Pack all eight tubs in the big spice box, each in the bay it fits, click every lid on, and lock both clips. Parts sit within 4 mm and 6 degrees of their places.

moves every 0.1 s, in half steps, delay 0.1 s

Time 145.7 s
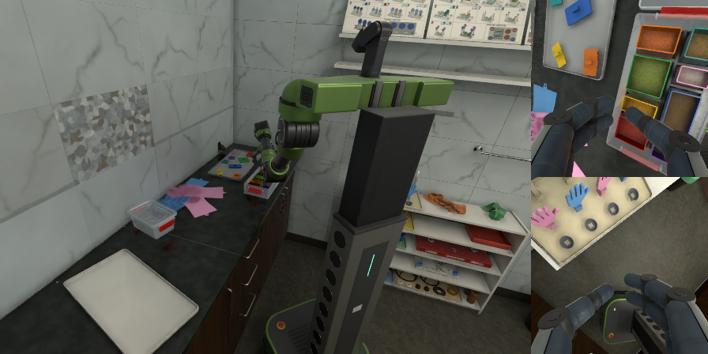C528 R676674646531594483559467427012t500485645i512514647m488514646e644658571 L493681628465590526590539484012t500515645i512486647m488486646e514649538

L371500414516480509500
L382506420511482508500
L397512430507484508500
L420516445506488506500
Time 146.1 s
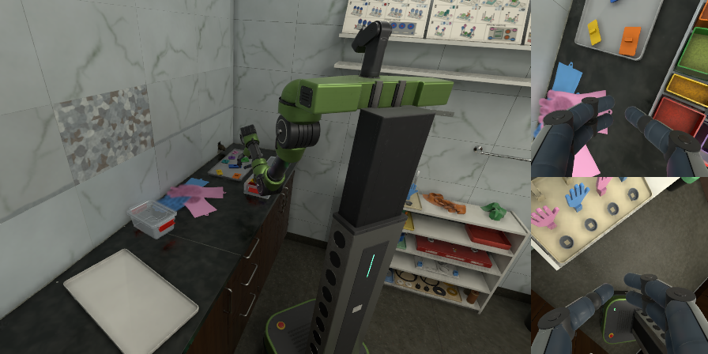C528 R676674646531594483559467427012t500485645i512514647m488514646e644658571 L472681614458586530590544498012t500515645i512486647m488486646e509658524

L447518464504492505500
L470516479
L487508491504496502500
L496504495502498501500
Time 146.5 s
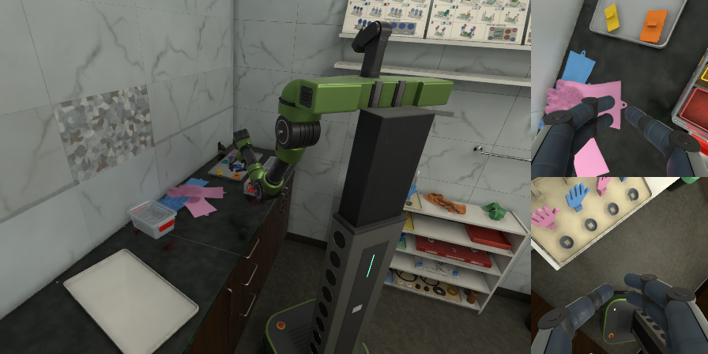C528 R676674646531594483559467427012t500485645i512514647m488514646e644658571 L463683609455584530589546503012t500515645i512486647m488486646e506660519

hold
hold
hold
B500498503
B500495509
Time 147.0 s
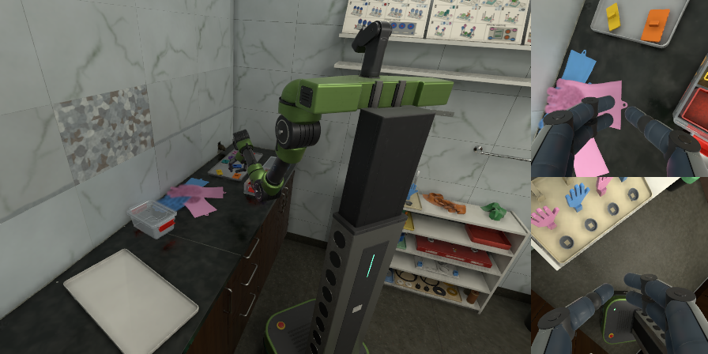C528 R676674646531594483559467427012t500485645i512514647m488514646e644658571 L462684609454584531588547504012t500515645i512486647m488486646e507661518

B500492516
B500488523
B500485530
B501482536
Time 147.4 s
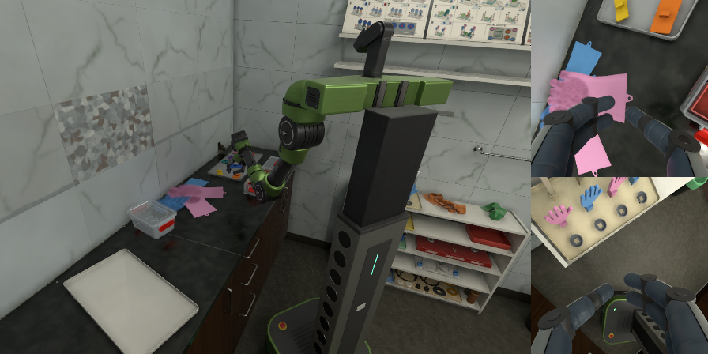C528 R670674652532594485563467430012t500485645i512514647m488514646e643658575 L459684603453584528588547509012t500515645i512486647m488486646e508661516

B501479542
B501476548
B501473553
B502470558
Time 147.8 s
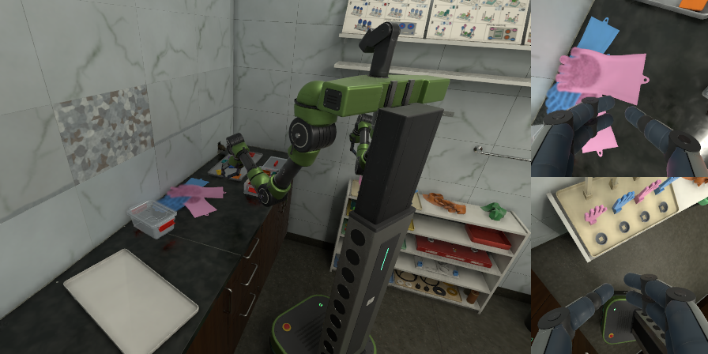C528 R655674667534594489572467439012t500485645i512514647m488514646e639658586 L452684590450584521586547521012t500515645i512486647m488486646e512661510

B502468563
B502466568
B502464572
B502462575
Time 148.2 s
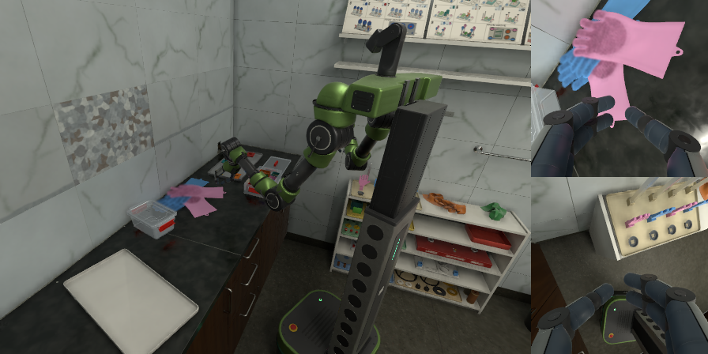C528 R634674682535594495581467452012t500485645i512514647m488514646e630658601 L447684572447584513581547535012t500515645i512486647m488486646e520661503

B503461578
B503459580
B503458582
B503458584
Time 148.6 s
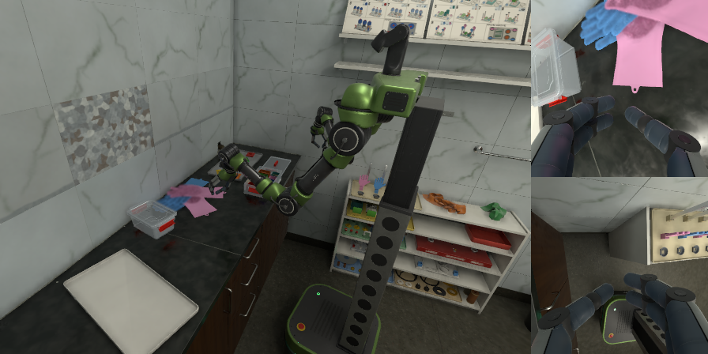C528 R596674698535594504591467475012t500485645i512514647m488514646e615658617 L444684543445584498569547555012t500515645i512486647m488486646e531661496

B503458585
B503457585
B503457584
B503458584
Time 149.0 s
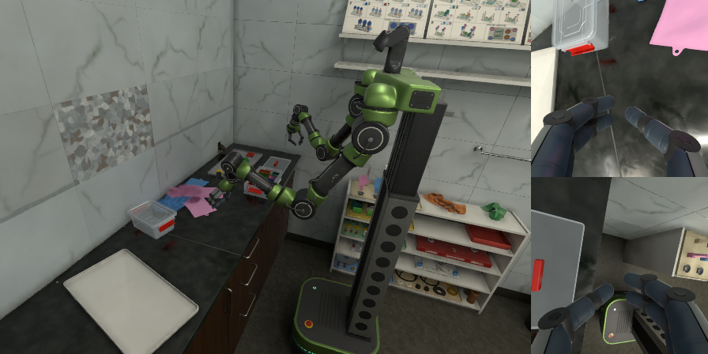C528 R556674704533594513594467499012t500485645i512514647m488514646e596658630 L449684515447584484553547571012t500515645i512486647m488486646e545661492

B503459583
B503459581
B503461578
B503462575
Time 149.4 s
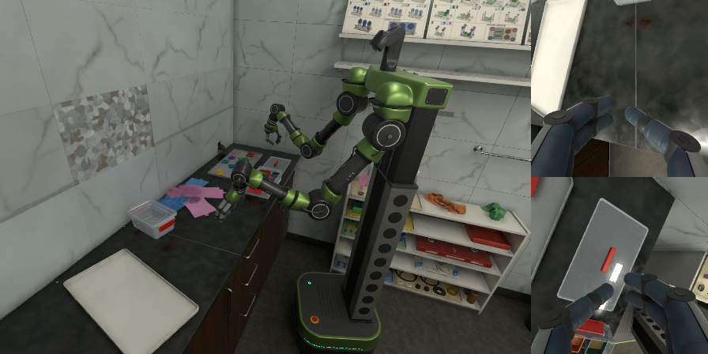C528 R518674699529594521592467522012t500485645i512514647m488514646e574658638 L460684490453584472534547582012t500515645i512486647m488486646e559661491

B502464571
B502466568
B502468563
B502470558
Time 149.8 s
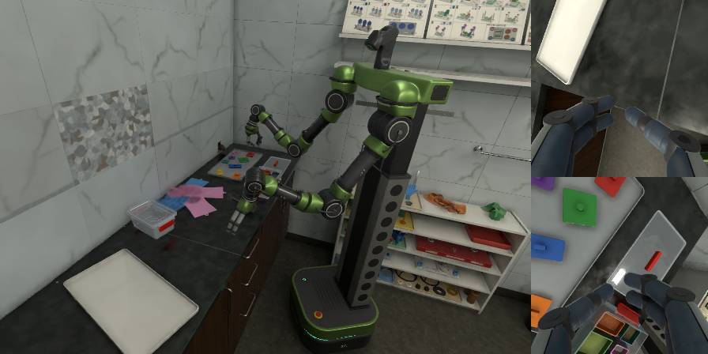C528 R486674688524594526585467541012t500485645i512514647m488514646e554658640 L474684472460584462516547587012t500515645i512486647m488486646e571661494

B501473553
B501476548
B501479543
B500482537
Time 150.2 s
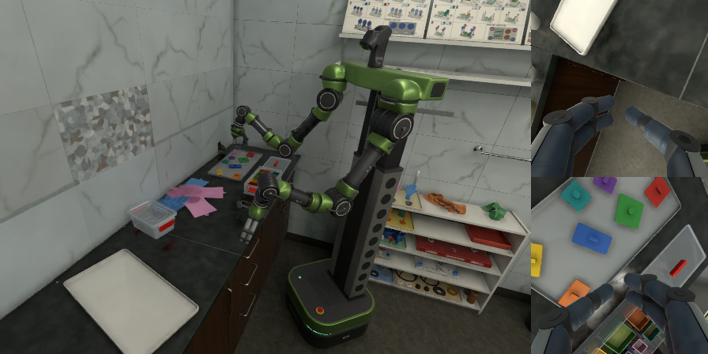C528 R465674676519594530577467554012t500485645i512514647m488514646e539658639 L487684460466584457502547588012t500515645i512486647m488486646e580661497

B500485530
B500488523
B500492516
B500495509
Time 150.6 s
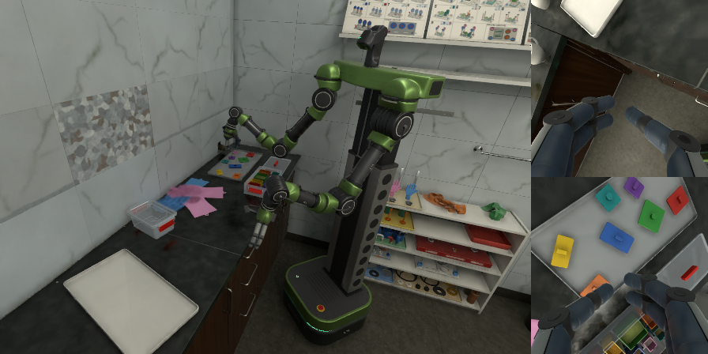C528 R456674668517594531573467560012t500485645i512514647m488514646e530658637 L494684455470584454495547588012t500515645i512486647m488486646e585661500

hold
hold
hold
hold
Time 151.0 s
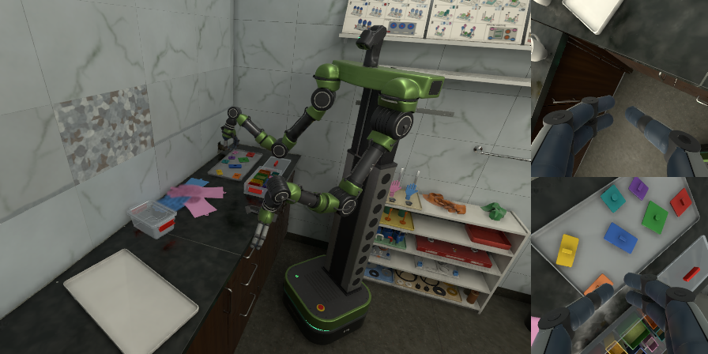C528 R454674667516594531572467561012t500485645i512514647m488514646e529658636 L496684454471584454494547588012t500515645i512486647m488486646e585661501

hold
R502492508499502502500
R500486521497506501500i500501500m500501500
R497488546494514503500
